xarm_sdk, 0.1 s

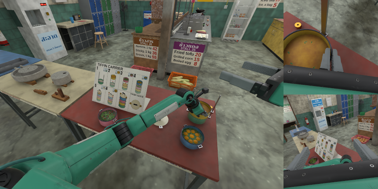R 508 -127 484, 63 78 -7, 78 -63 -2, 110. L 715 -170 103, 25 -69 -68, -94 -34 0, 5. Base. Camera 137 26 645, 73 25 -63, 32 -95 0
right.set_servo_cartesian([508.4, -126.8, 483.5, -167.6, -85.8, 38.7])
right.set_gripper_position(850)
left.set_servo_cartesian([715.2, -169.6, 102.9, -179.9, -47.4, -70.4])
left.set_gripper_position(39)
base.move(0.0, 0.0, 0.0)

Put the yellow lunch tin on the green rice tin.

right.set_servo_cartesian([508.5, -126.8, 483.5, -168.6, -85.9, 39.7])
left.set_servo_cartesian([715.5, -169.3, 102.9, -179.8, -47.4, -70.5])
left.set_gripper_position(0)
